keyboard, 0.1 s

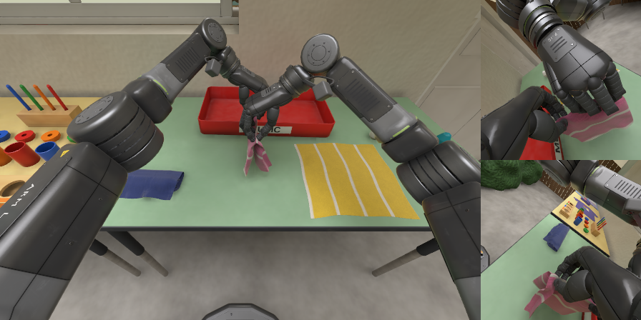R 43 335 390, -7 100 -6, -100 -7 -1, 0, tips 16 42 122, 21 57 125, 4 57 124, -13 54 122, -28 56 109. L 42 335 488, 8 100 -5, -100 8 0, 1, tips 16 -42 122, 21 -58 125, 4 -57 124, -13 -54 121, -27 -56 109. Base. Head 0 40. Camera 512, 0 74 68, 100 0 0

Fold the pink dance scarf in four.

R> a3 f5 x1 L> a3 f5 x1
